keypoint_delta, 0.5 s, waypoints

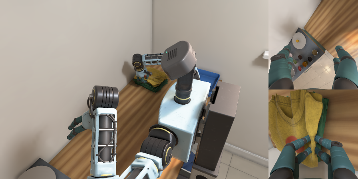R 35 923 1243, 20 93 29, -53 36 -77, 3, tips 19 -11 130, 19 8 129, -19 8 129, -19 -9 129. L -185 587 478, -39 91 16, 92 37 16, 112, tips 19 66 131, 19 -66 131, -19 -66 131, -19 67 131. Base. Camera 987, -3 63 77, 100 4 0

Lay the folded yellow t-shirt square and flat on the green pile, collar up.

R497499495498503497502499504t500508497i500490495m500490496r500512494 L500500500500500499500500499t500500500i500500500m500501500r500500500 B500500500
